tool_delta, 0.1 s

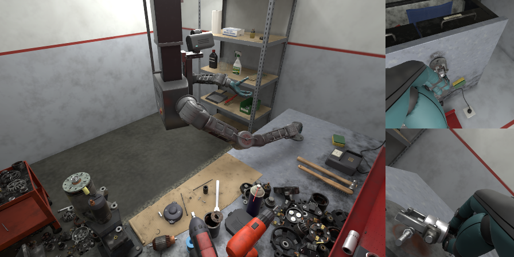R 712 831 1159, 44 85 29, 48 -50 72, 0, tips 16 47 122, 20 57 123, 4 51 124, -13 54 121. L 393 559 1362, 88 -34 -31, -32 -94 12, 96, tips 15 12 123, 21 -106 124, 4 -106 125, -13 -107 122. Base. Camera 1768, -1 56 83, 100 2 0

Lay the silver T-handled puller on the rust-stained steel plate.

R500500502500500500500t500518491i500492497m500489494r500499500 L500500501 B500500500
